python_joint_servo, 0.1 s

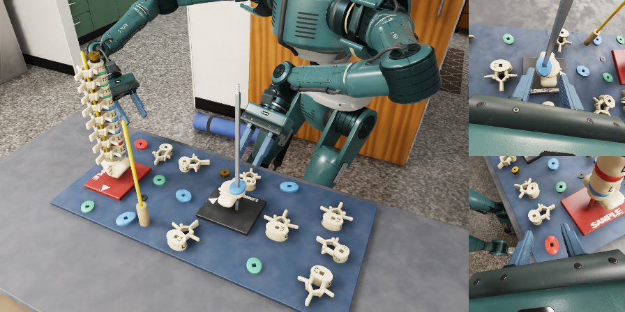R joints 82 39 -103 61 -37 68 -96, 547 -173 116, -12 71 -69, 99 16 0, 48. L joints 98 48 -122 137 -150 86 116, 427 210 154, 69 19 -70, 26 -97 0, 42. Torso joints 381. Base. Camera 862 756 701, -46 -64 -61, -81 59 0
right.servo_j([1.433, 0.679, -1.802, 1.060, -0.647, 1.187, -1.674])
right.gripper.move(0.048)
left.servo_j([1.704, 0.838, -2.130, 2.399, -2.619, 1.504, 2.030])
left.gripper.move(0.042)
torso.move(0.381)
base.move(0.000, 0.000, 0.000)

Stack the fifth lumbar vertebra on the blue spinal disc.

right.servo_j([1.433, 0.680, -1.803, 1.061, -0.647, 1.186, -1.673])
left.servo_j([1.747, 0.967, -2.181, 2.437, -2.699, 1.331, 1.859])
